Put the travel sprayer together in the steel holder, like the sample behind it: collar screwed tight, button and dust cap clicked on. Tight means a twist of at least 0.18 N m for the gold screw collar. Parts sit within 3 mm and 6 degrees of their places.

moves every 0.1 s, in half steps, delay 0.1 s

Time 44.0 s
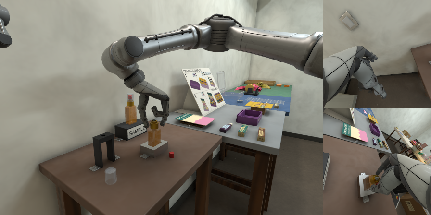C514 R496546391500600500595500531022t514524634i517577636m507547580r489543572e550474409 L449492299500600500598500480104t509510633i525388635m506387635r489387631e495475213

Rt501505500i500494500
Ri500494500
Rt500504500i500493500
Rt500504500i500494500
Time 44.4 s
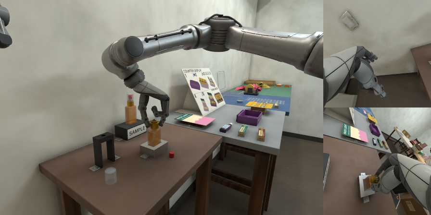C514 R496546391500600500595500531014t515529634i516571636m507547580r489543572e550474409 L449492299500600500598500480104t509510633i525388635m506387635r489387631e495475213

Rt500501500i500493500
Rt500504499i501494498r500500499
Rt501509498i502490497m500500497r500500497
R500498497500506500500t501514496i502488495
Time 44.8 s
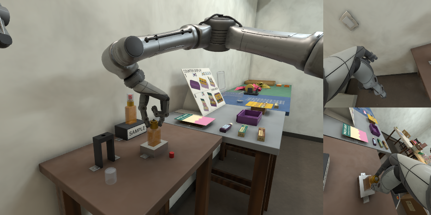C514 R496546391500600500595500531013t515528634i517568636m507547579r489543570e550474409 L449492299500600500598500480104t509510633i525388635m506387635r489387631e495475213

R500498497500536500500t501515496m500500496r500500497
R501498499500570500500t502516496i502487496m500500497r500500497
R501498499501594501500t501516496i502486496m500500497r500500497e504502504
R501498499499604501500t501515496m500500497r500500497
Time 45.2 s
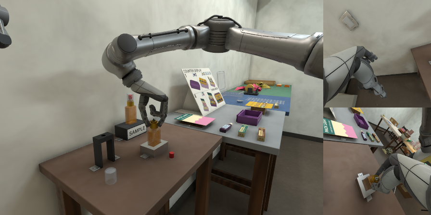C514 R496546390500600501599500487011t515530634i517568635m507547575r489544566e550474410 L449492299500600500598500480104t509510633i525388635m506387635r489387631e495475213

R501498499499610501500t501515496i502485496m500500497r500501497e527496521
R501498499499610501500t501515496m500500497r500501497
R501496499499610501500t501515496m500500497r500501497
R501498499499610501500t501515496m500500497e565490538
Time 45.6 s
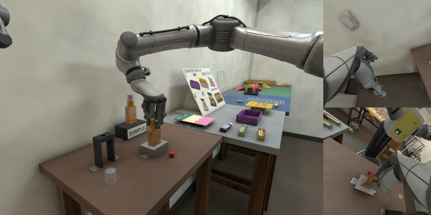C514 R496546390500600501560501420011t515530634i517568636m507547571r489545563e560473417 L449492299500600500598500480104t509510633i525388635m506387635r489387631e495475213

R500498500499610501500t501515496m500501497r500501498
R500498500499610501500t501515496e581480534
R503498500499610501500t501515496r500502499
R503498500500610503500t501515496m500501499e587472523
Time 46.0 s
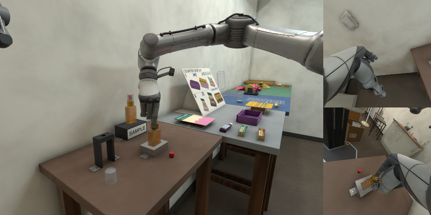C514 R495547391501600501484501401012t515530634i517568636m507548568r489546561e577468424 L449492299500600500598500480104t509510633i525388635m506387635r489387631e495475213

R503498500500604503500t501515496
R503498500500596503500t501515496e562462503
R501498499498582504500t501515496
R502498496500568506500t501515496
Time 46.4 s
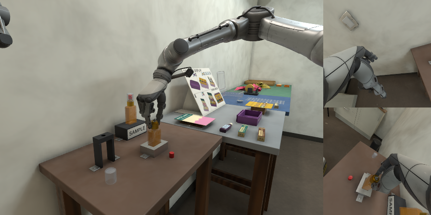C514 R495547391502600500424501435012t515530634i517568636m507549568r489547560e591460425 L449492299500600500598500480104t509510633i525388635m506387635r489387631e495475213

R503498497501560504500t501515496
R504498496501556501500t501515496e515498502
R505500493500560500500t501515496e519538521
R504500496500570503500t501515496e513556526
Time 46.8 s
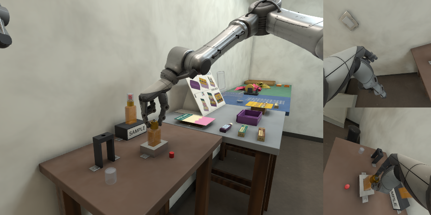C514 R495547391502600500404502474012t515530634i517568636m507549568r489547560e595460426 L449492299500600500598500480104t509510633i525388635m506387635r489387631e495475213

R503498497501578504500t501515496e498546518
R503498497500590503500t501515496
R502498496501602501500t501515496
R502498496501608501500t501515496
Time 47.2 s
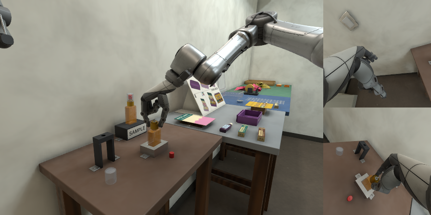C514 R496547391501600499407501538012t515530634i517568636m507549568r489547560e591466427 L449492299500600500598500480104t509510633i525388635m506387635r489387631e495475213

R502498496503610500500t501515496e395478460
R502498496501610499500t501515496
R502498496503610497500t501515496e389470439
R502500496503610497500t501515496
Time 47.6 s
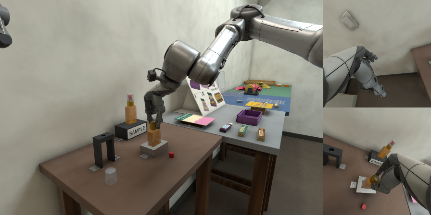C514 R496547391499600498463502593012t515530634i517568636m507549568r489547560e572461419 L449492299500600500598500480104t509510633i525388635m506387635r489387631e495475213

R503498494503608497500t501515496e404484434
R503498494503602497500t501515496e416484436
R503498494503590497500t501515496
R502498496502556496500t501515496
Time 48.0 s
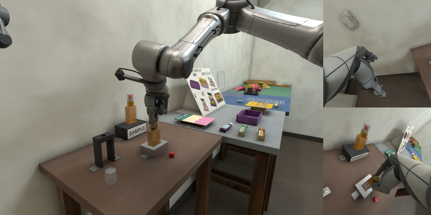C514 R496547391499600500535501593012t515530634i517568636m507549568r489547560e556458407 L449492299500600500598500480104t509510633i525388635m506387635r489387631e495475213

R503498497500522497500t501515496
Rt501515496
Rt501515496
Rt501512497i502488496
